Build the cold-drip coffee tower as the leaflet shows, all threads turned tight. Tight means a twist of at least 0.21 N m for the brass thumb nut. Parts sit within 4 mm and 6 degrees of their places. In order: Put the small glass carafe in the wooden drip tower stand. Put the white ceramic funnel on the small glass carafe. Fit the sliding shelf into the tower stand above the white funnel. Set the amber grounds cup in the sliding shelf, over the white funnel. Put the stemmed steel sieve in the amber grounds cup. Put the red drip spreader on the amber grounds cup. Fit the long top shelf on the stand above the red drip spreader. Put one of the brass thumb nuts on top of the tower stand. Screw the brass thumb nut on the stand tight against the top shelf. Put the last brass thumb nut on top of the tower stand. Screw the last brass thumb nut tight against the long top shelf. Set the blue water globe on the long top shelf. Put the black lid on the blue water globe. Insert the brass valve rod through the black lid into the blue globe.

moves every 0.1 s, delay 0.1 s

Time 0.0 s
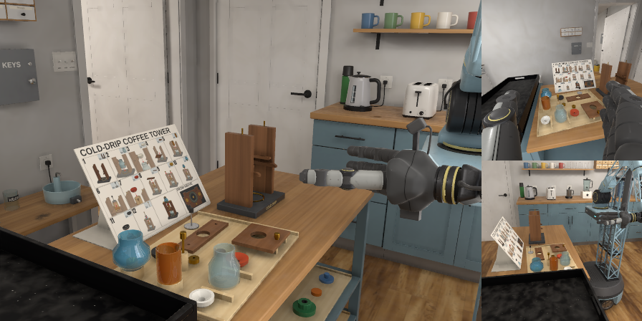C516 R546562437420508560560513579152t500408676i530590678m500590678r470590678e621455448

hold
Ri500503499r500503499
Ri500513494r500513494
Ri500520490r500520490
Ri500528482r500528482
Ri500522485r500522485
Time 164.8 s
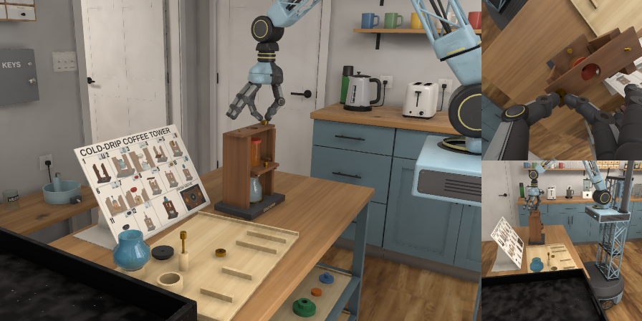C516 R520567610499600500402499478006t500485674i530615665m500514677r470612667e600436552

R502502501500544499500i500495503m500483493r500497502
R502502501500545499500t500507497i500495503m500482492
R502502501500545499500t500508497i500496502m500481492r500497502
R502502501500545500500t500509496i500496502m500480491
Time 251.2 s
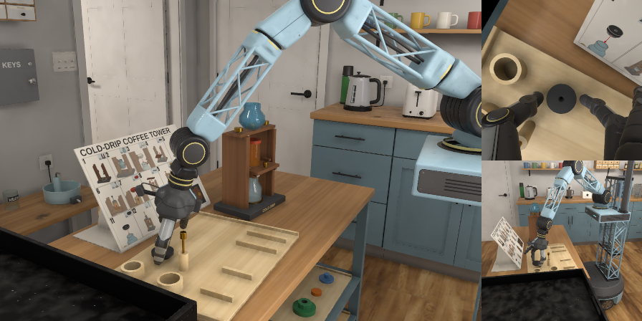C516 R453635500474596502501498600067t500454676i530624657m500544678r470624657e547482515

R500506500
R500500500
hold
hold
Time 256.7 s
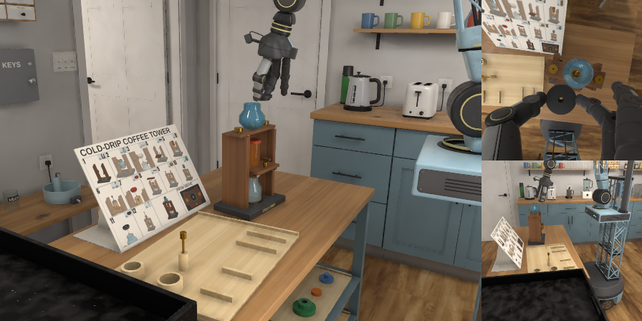C516 R517544577477596512542499591052t500460675i530598675m500535678r470606672e631423536

hold
R500500501
R497500508
R493500517
R489500524
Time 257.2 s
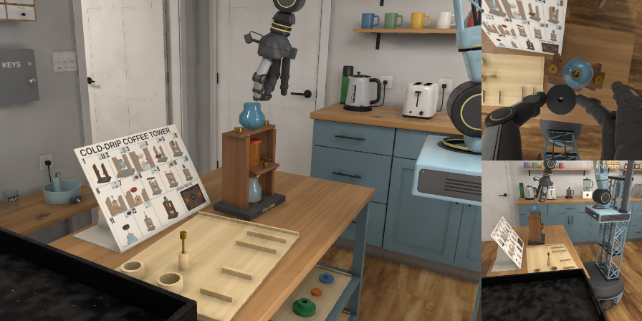C516 R517544578477596512542498591052t500460675i530598675m500535678r470606672e630423536

R488500528
R489501529
R490504527
R493508517
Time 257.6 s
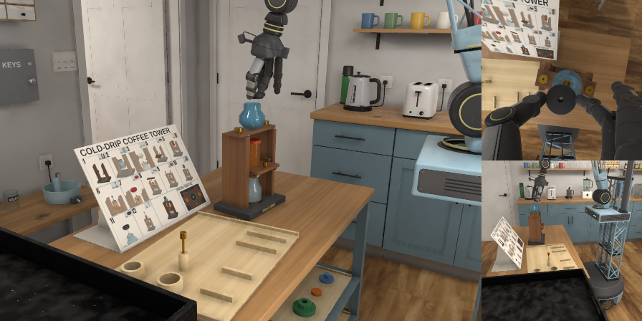C516 R512544589477597512542499591052t500460675i530598675m500535678r470606672e623425540

R497511507
R500509500
hold
R500500500
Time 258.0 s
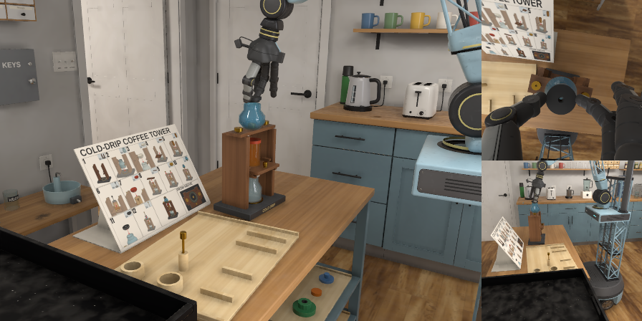C516 R510548594477597512542499591052t500460675i530598675m500535678r470606672e619427543

hold
hold
R500502500
R500504500
R500505500
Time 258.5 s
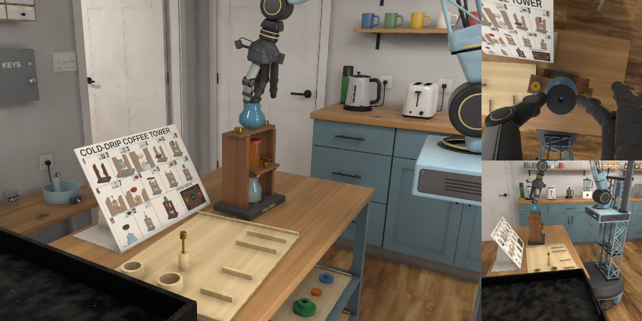C516 R510548594477596512542498591052t500460675i530598675m500535678r470606672e619427543

R500505500
R500505500
R500505500
R500505500
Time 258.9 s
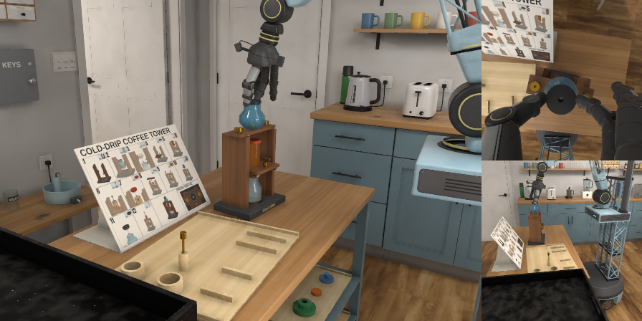C516 R510551594477596512542498591052t500460675i530598675m500535678r470606672e618427543

R501505500
R501506500
R500500500
hold
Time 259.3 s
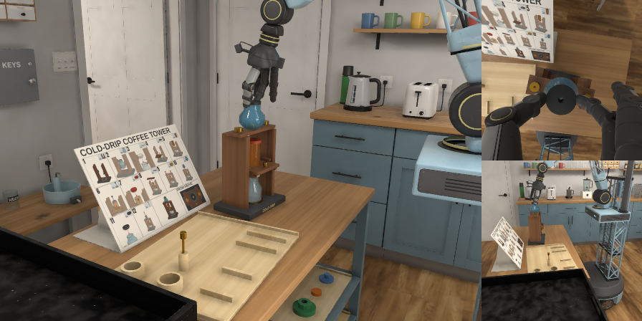C516 R510552594476596512542499591051t500461675i530598675m500535677r470606672e617427543

hold
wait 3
R501500500t500511498m500484497r500501499
R501499500t500502500m500496500
Rt500499500m500501500r500501500
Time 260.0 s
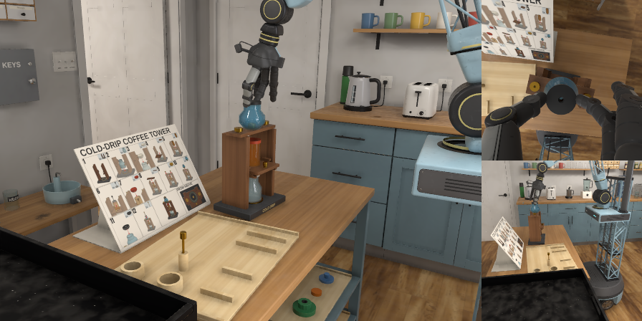C516 R510551594477596512542499591052t500460675i530598675m500536678r470604673e617427543

R500497500
R499490500t500499500r500503498
R500483500t500499500m500500499
R500480500t500496500m500503500r500499501
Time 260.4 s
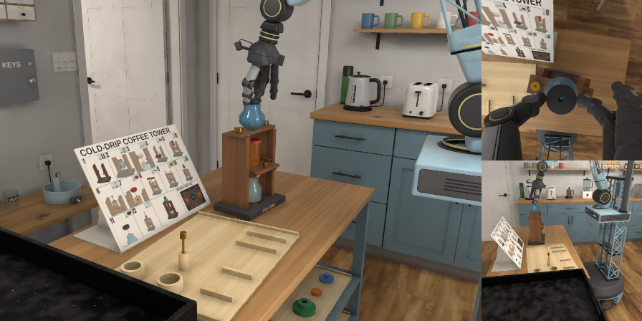C516 R510550594477597512542498591056t500459676i530598675m500538678r470605672e618427543

R500482500t500492500i500511494m500509500r500508495
R500489500i500518488r500511492
Rt500496500i500518488m500505500r500508494
Rt500499500i500511492r500512491
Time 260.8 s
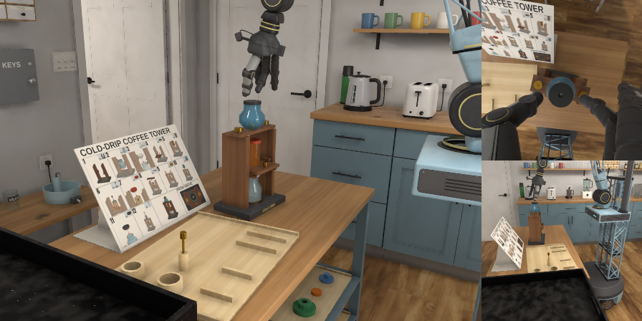C516 R510543593477596512542498591070t500452676i530610668m500545678r470611668e621426542

Ri500510492r500511491
R500498500t500502500i500508493m500498500r500512490
R499489500t500505500m500495500
R498481496500499501500t500509500m500492500
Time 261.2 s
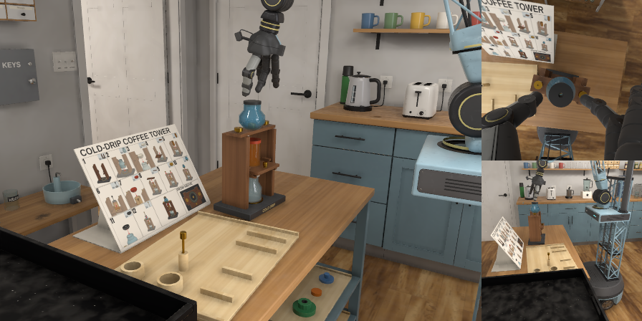C516 R510542593477596512542498591070t500452676i530622660m500545678r470619662e621426542

R493484480501496503500t500511500i500501499m500489500
R487494464502492504500t500507500m500494500
R482503453503490506500i500498502m500493499r500501499
R480507450503489507500t500501500i500500499m500499500r500502498
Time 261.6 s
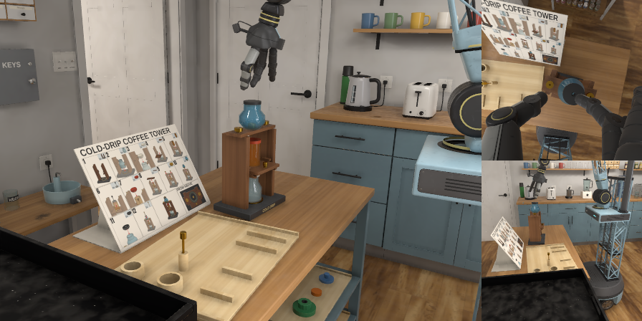C516 R506537583472595512535498594051t500462676i530625657m500535678r470622659e625425539

R481510449502489507500t500503500m500497500
R481513450502489507500i500500499m500497500
R480517451502489507500t500509498i500499500m500487497r500500499
R482520453501490507500t500502500i500504496m500499500r500503497
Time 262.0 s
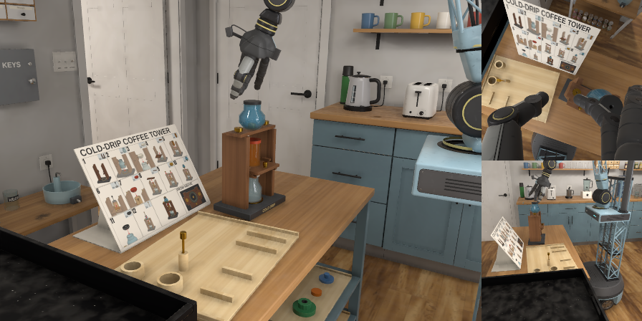C516 R498542562460591510520498598045t500464676i530620661m500532678r470621660e626424535

R483524454500490507500t500502500m500497500
R483528456500490507500m500505502r500503497
R483532458500490507500r500503497
R483534459500491506500
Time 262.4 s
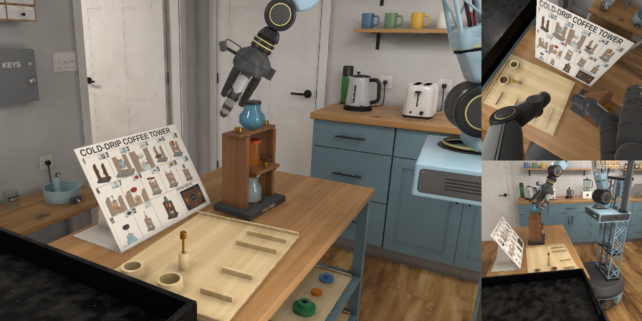C516 R491552542451587504505498600039t500467675i530619662m500529678r470619662e621425533

R484535460500491506500i500503497r500506494
R485535460500491506500r500507494
R485535460499491507500i500506495
R484534460499491507500r500503497
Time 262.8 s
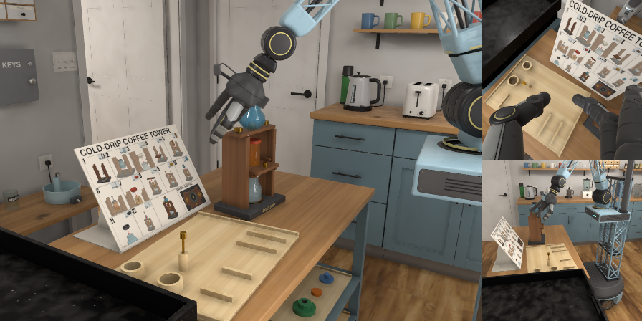C516 R484567524444583497492498600041t500467675i530617663m500531678r470620661e609429531

R484535461499491506500r500503497
R484535461499491506500
R484536461499491506500r500505496
R484536461498491506500e461523489
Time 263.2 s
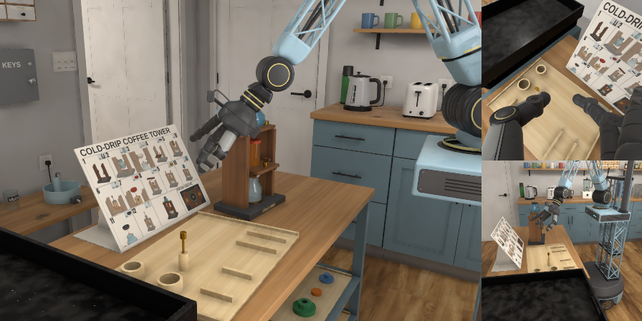C516 R478581507438577488479498598041t500467675i530624657m500531678r470621660e594436527

R484535461498491506500e461526489
R484535462498492506500r500501499e461528491
R485536467498493506500e462529492
R488536474498494505500
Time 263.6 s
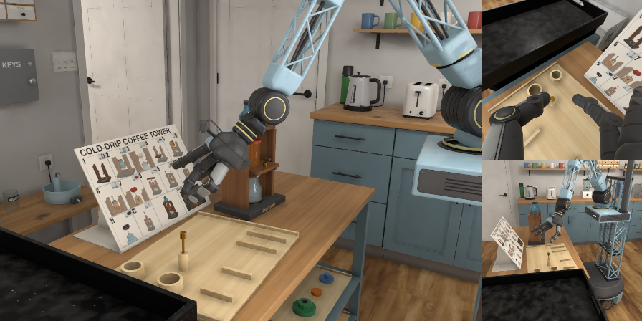C516 R472596490434572478467498594041t500467675i530625657m500531678r470625657e578446522

R493531485499496503500
R498524496
R500513501
hold
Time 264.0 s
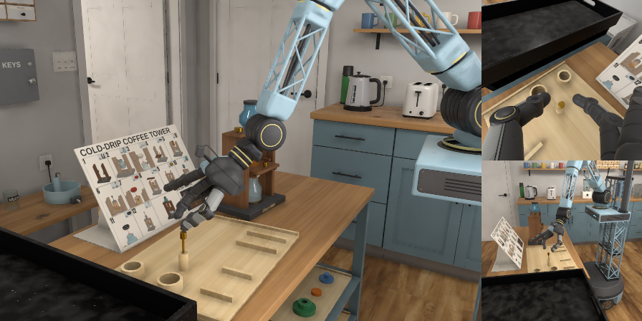C516 R469608484433569474462498593041t500467675i530625657m500531678r470625657e567456519

hold
hold
hold
R501509501m500498500
R502517501t500504501m500495500
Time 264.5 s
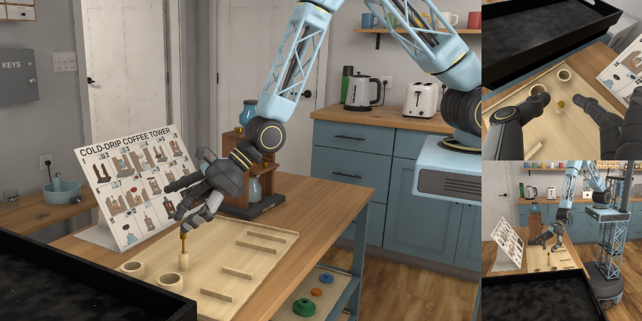C516 R469608484433569474463498593041t500467675i530625657m500531678r470625657e566457519

R501520501
R501517501t500504500m500495500
R501510501t500505500m500495500
Rt500506500m500495500
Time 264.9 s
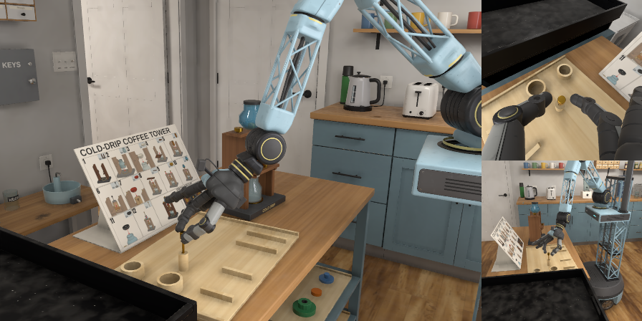C516 R470616484433569474462498593032t500470676i530625657m500526678r470625657e561462519

Rm500495500
Rt500505500m500495500
Rt500506500m500495500
Rm500495500
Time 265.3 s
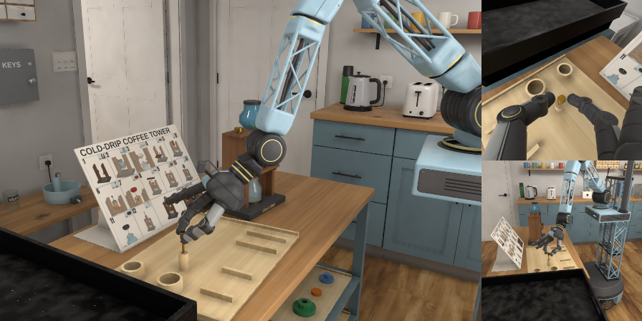C516 R470616484433569474463498593020t500476676i530625657m500520678r470625657e561463519

Rt500505500m500495500
Rt500505500m500495500
Rt500501499m500498499
Rt500505498i500498501m500492497r500497502
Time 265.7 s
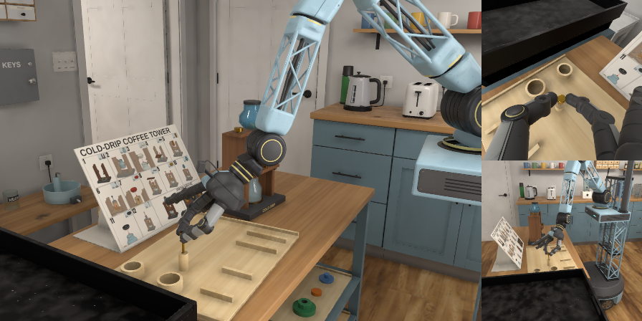C516 R470616484433569474463498593012t500481676i530625657m500516679r470625657e561463519

Rt500509496i500495505m500485493r500493506
Rt500511495i500492506m500482492r500493506
Ri500492506r500492506
Rt500511496i500492506r500492506
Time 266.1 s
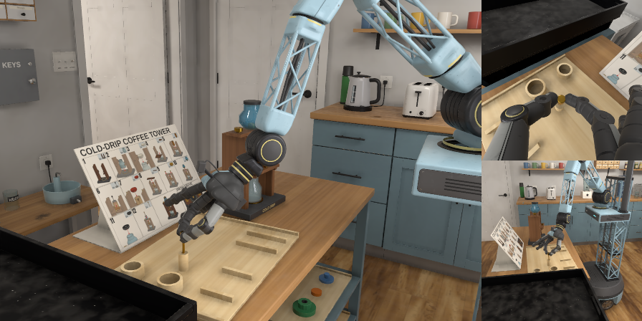C516 R470616484433569474463498593010t500482675i530618662m500515678r470619662e561463519

R500498500i500492505r500492506
R500489500i500492505r500492505
R501479500i500492505r500492505e514485499
R501470501i500492505r500492505
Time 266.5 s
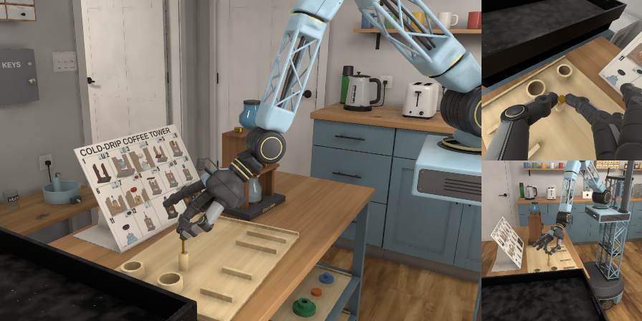C516 R469613484432569474463498593010t500482675i530609668m500515678r470609669e562461519

R502466503500501500500i500492505r500492505
R505462514500503499500i500492504r500492504
R510460523500505500500i500492504r500495502
R514461532500507500500
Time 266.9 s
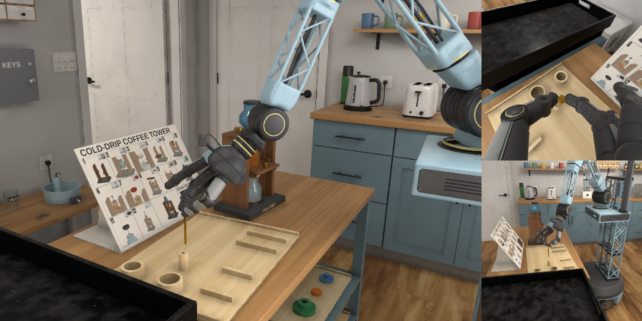C516 R471599488432569476465498594010t500482675i530600674m500515678r470599675e571452521

R517464537500508500500i500496502r500496501
R517465540500509500500
R517466541500509500500
R517466540500509500500e539478503
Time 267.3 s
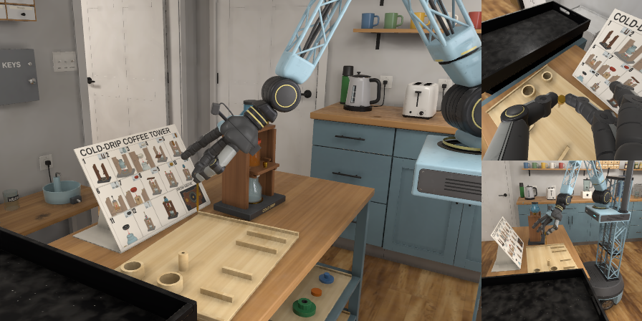C516 R477583504429569485477498597010t500482675i530595676m500515678r470595676e587440526

R517467541500510500500
R516466540500510500500
R516466541500509499500
R516465541501509500500
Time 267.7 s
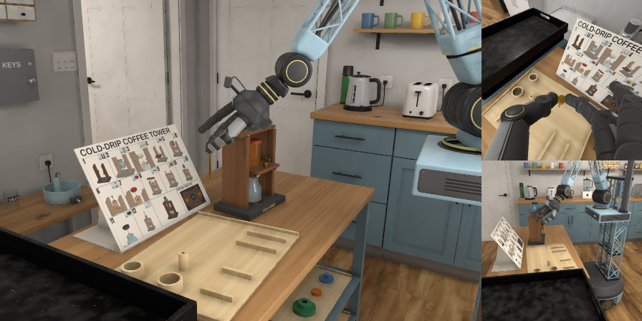C516 R483571519428569493489498599010t500482675i530595676m500515678r470594676e603431529

R517465540501509500500
R517466538500509500500
R517466541500510500500
R517467542500510500500
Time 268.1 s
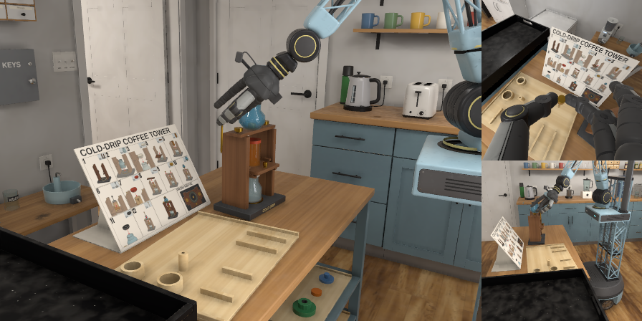C516 R491555539428569504504498600010t500482675i530595676m500515678r470594676e620425531

R516467540500509500500
R515470540500509500500
R515473538500508500500
R516473538501508499500
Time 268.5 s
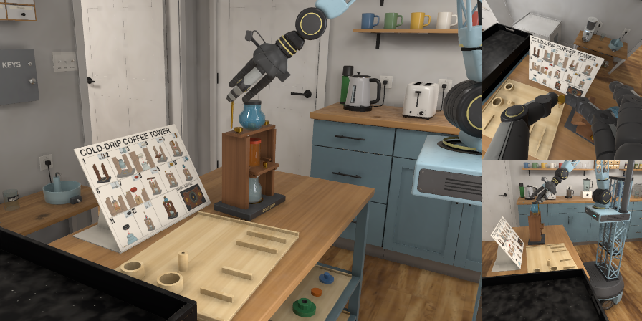C516 R497541556429569513517499599010t500482675i530595676m500515678r470594676e635422531

R517472542501510499500
R518472545501510500500
R518472546501510500500
R517474545500510500500
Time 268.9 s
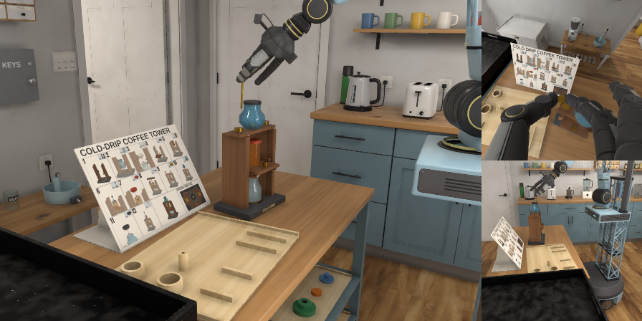C516 R504530573431569523530498595010t500482675i530595676m500515678r470594676e645421530

R517480543500510500500
R514490536500509500500
R511500527501506500500
R506504516501504500500
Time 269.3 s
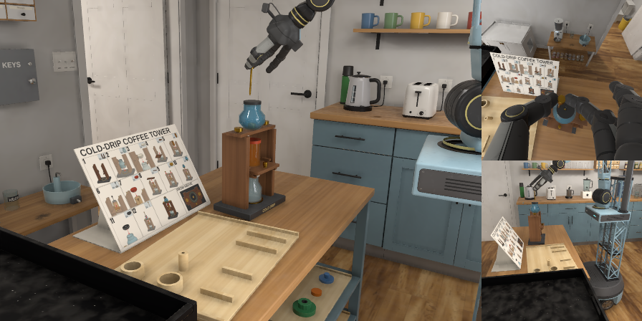C516 R510523589434569530541499591010t500482675i530595676m500515678r470594676e650421530

R503503507
hold
hold
hold
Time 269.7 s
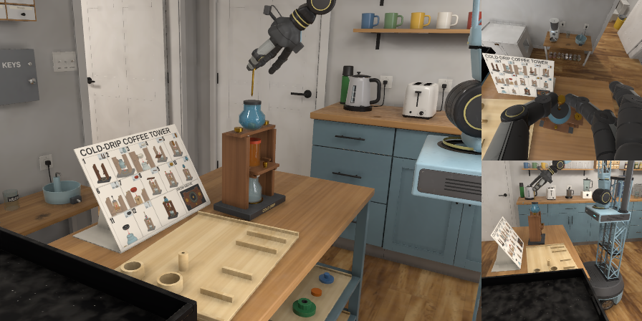C516 R511524593435569533544498590010t500482675i530595676m500515678r470594676e650421531

R499501500
R499503500
R499505500
R500506500
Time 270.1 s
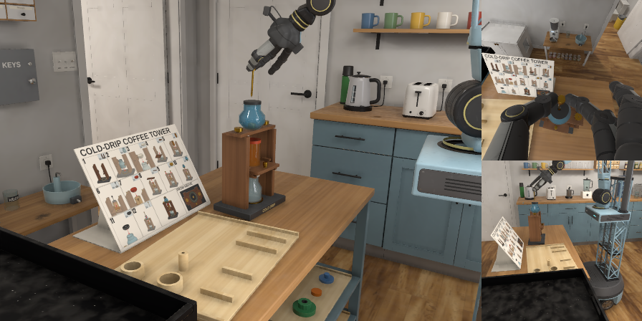C516 R511525593435569533544498590010t500482675i530595676m500515678r470594676e649421531

R500506500
R500506500
R500506500
R501505500
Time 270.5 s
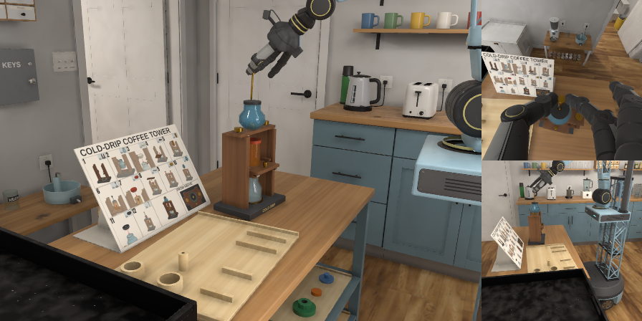C516 R511528593435569533544498590010t500482675i530595676m500515678r470594676e647421531

R501505500
R500506500
R500506500
R500506500
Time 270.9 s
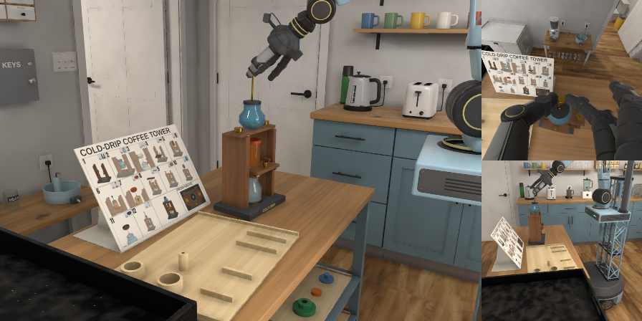C516 R511530593435569533544498590010t500482675i530595676m500515678r470594676e646421531

R500506500
R500506500
R500506500
R500505500
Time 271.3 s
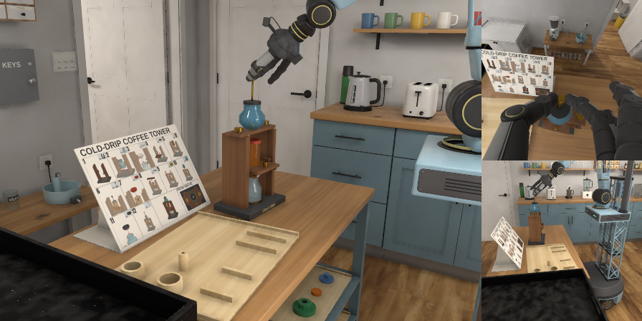C516 R511533593435569533544498590010t500482675i530595676m500515678r470594676e644421532

R500505500
R500506500
R501506500
R500506500
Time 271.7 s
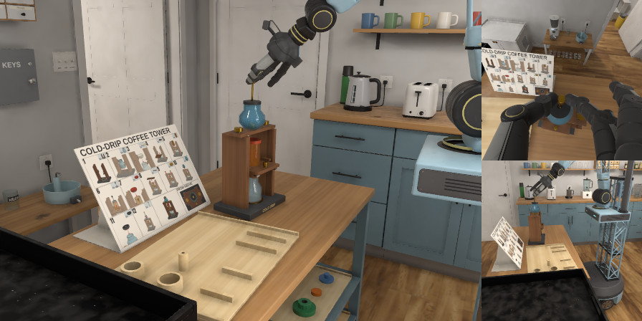C516 R511535593435569533544498590010t500482675i530595676m500515678r470594676e643421532

R500506500
R500506500
R501506500
R500506500500500500500
